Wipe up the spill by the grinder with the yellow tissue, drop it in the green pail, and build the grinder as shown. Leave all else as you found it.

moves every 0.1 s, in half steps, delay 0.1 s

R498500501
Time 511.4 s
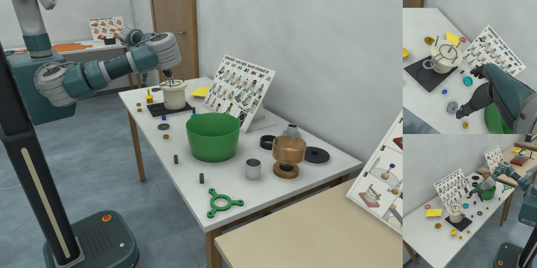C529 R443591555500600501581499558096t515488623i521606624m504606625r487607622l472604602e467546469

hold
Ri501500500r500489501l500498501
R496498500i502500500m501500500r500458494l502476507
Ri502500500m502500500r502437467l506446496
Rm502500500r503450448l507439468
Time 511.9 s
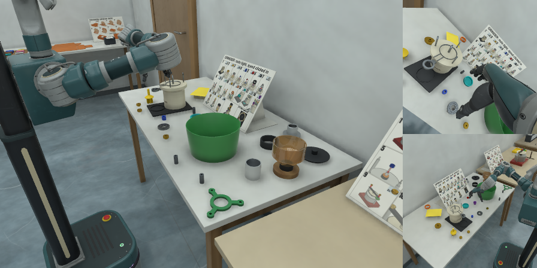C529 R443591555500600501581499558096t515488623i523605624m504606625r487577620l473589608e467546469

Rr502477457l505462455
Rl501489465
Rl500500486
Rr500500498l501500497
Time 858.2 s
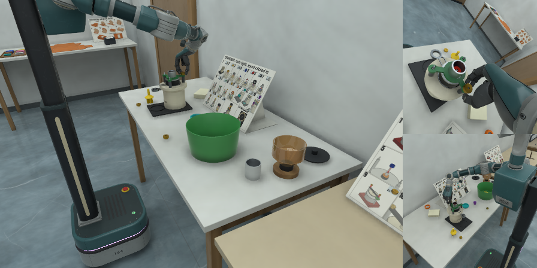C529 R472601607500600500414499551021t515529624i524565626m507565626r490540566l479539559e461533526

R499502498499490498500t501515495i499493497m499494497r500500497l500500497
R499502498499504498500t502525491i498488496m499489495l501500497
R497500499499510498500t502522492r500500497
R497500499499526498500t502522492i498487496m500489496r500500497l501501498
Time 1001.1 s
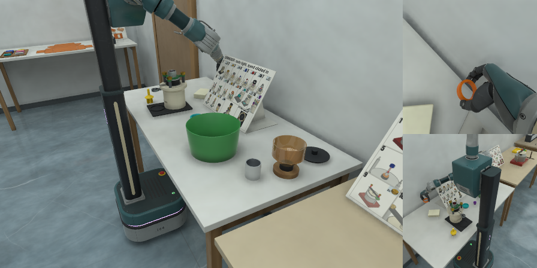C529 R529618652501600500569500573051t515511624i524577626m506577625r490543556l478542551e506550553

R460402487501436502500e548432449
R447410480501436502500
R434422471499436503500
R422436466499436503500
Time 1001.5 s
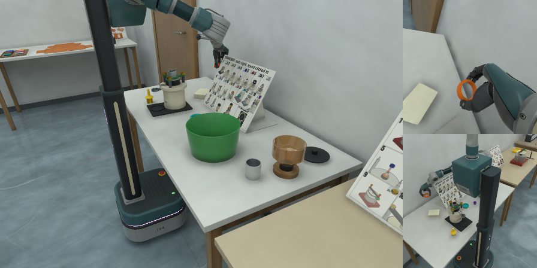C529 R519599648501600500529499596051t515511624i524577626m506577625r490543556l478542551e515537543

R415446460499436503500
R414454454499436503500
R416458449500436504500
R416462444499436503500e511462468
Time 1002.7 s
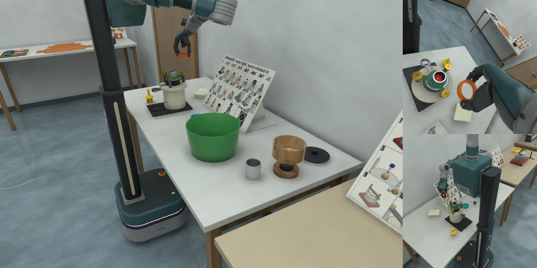C529 R469578611501600501412500547050t514511625i524577626m506577625r490543556l478542551e519522527

R429526444496438502500
R444550457498444501500
R467556474498462501500
R486548489499480503500
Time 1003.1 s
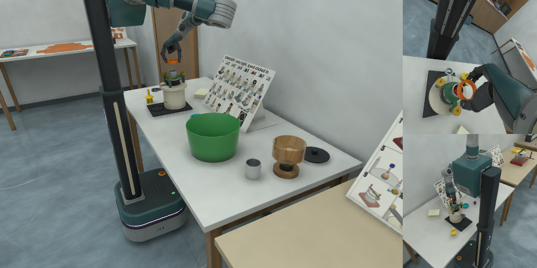C529 R458587602501600500401501511050t514511625i524577626m506577625r490543556l478542551e518527531

R495528498500492500500
R496510502
hold
hold
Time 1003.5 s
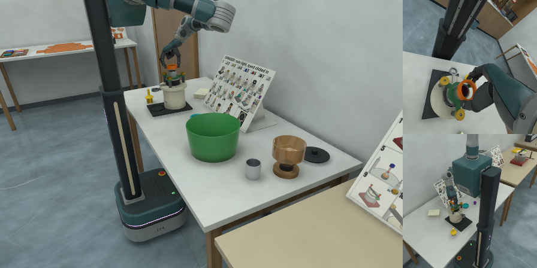C529 R458590602500600500400500507050t514511625i524577626m506577625r490543556l478542551e518529532

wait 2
R496512500
R495522498
R495522498
R496516500
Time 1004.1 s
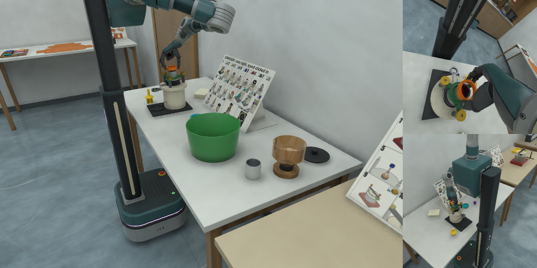C529 R457593601500600500400500507050t514511625i524577626m506577625r490543556l478542551e517530532

R496514502
R498512501
hold
hold
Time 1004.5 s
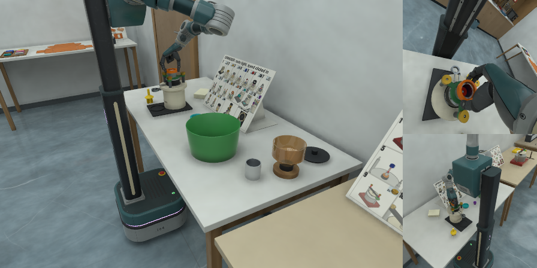C529 R457596601500600500400500507050t514511625i524577626m506577625r490543556l478542551e517532532

R496500502
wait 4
R496500502
hold
hold
R496508502
R496518502
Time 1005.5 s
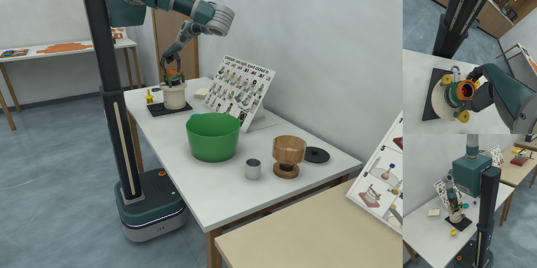C529 R457597601500600500400500507050t514511625i524577626m506577625r490543556l478542551e516532532

R496522502
R496520502
R496518502
R496514502e501500502
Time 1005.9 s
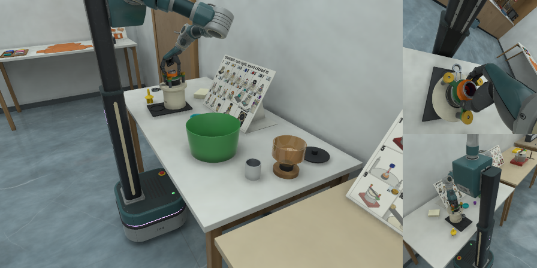C529 R457601602500600500400500508051t514511625i524577626m506577625r490543556l478542551e516534532

R496508502
R498506501
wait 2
Rt501512499i499496499m500494499
Rt500501500i500499500m500499500
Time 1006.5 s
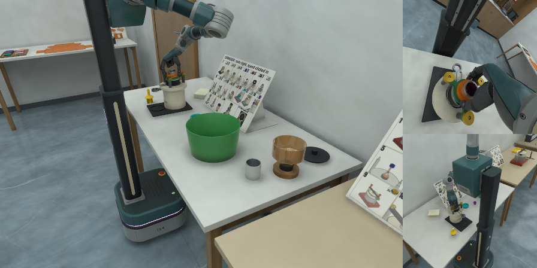C529 R457601602500600501400500507051t514511625i524577625m506577624r490543556l478542551e516534533

Rt500499500i500501500m500501500
Rt500499500i500502500m500502500
Rt500499500i500503500m500503501
Rt500498500i500504500m500504501
Rt500494500i500512500m500512501r500498504l500498503
Ri500509500m500514502r500499504l500499503
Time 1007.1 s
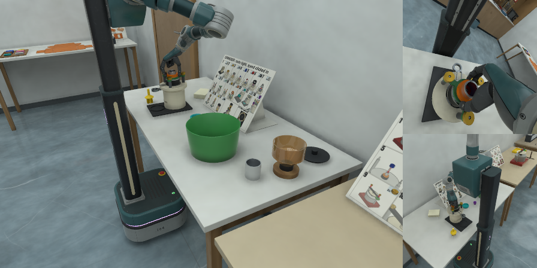C529 R457602602500600501400500507057t515506625i524581625m506577624r490543556l478542551e516534533

Rt500498500m500515502r500498507l501498505
Rt500502500m500504501
Rt500503500i500499500m500498500r500500503l500500503
R497498499r500500502l500500503
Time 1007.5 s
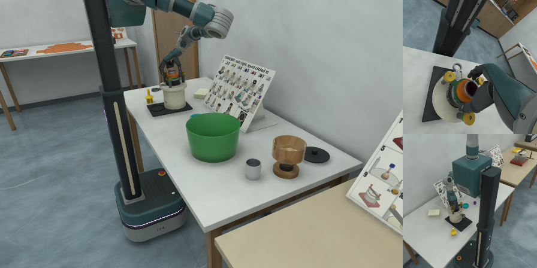C529 R457602602500600500400500508071t515504625i524588625m506591626r490541563l479540556e516534533

R498496501r500500502l500500502
Rm500499500
R496492502r500500502l500500501
R496480502
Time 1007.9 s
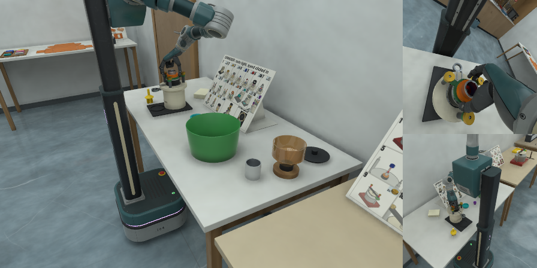C529 R457602602500600500400500508067t515505625i524587625m506588626r490541565l478540558e516533533

R498468501
R498456501l501499501
R498456501
R498464501
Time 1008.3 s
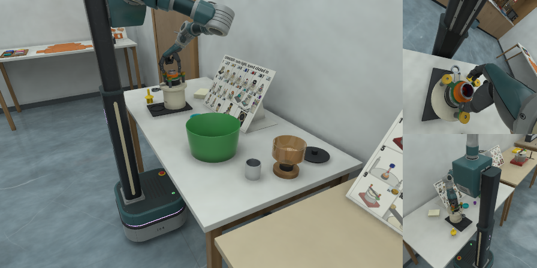C529 R457594602501600500400501507067t515505625i524587625m506588626r490541566l479539560e517530532

R496476502
hold
hold
hold
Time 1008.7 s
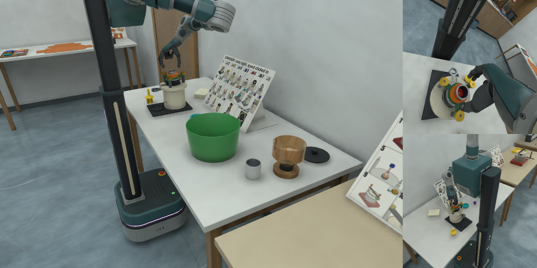C529 R457590602500600500400500508067t515505625i524587625m506588626r490541566l479539560e518529532

Ri499501500m500499500
Rt500496500i498506500m499487496
Rt500490500i495512500m499465480
Rt500485499i494514499m499460462
Rt500487498i494510498m500472459
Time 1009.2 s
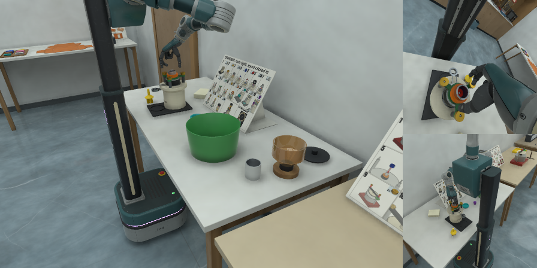C529 R457590602500600500400500507066t515496625i519600625m505554605r490541566l479539560e518529532

Ri498506498
Ri498503499
Rm501499494
Rm501500495
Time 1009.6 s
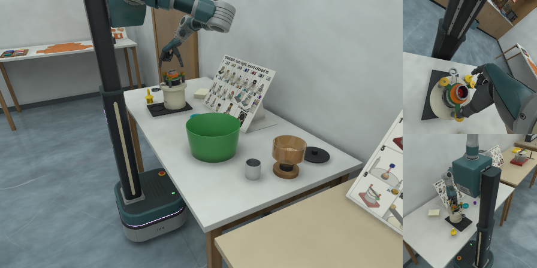C529 R457590602500600500400500507071t515488623i516606623m506543578r490541566l479539560e518529532

Rm500500497
hold
hold
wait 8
R507484492500510504500t501507502i500493502
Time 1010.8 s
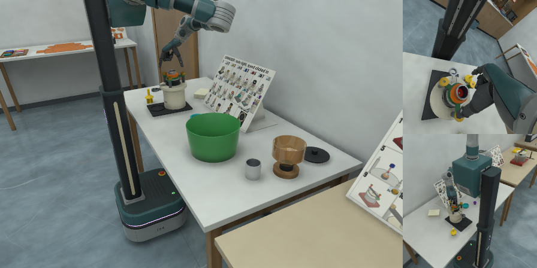C529 R457590602500600500400500507071t515488623i515606624m506543575r490541566l479539560e518529532

R522474478499522512500t501510503i500490503m500500499r500500499l500500499
R544484453499538516500t500506501i500494501m501500500
R560502433497548520500t500506501i500494501m500500499
R571516424496554522500t500510501i500490501m500500497r500500497l500501498e446474359
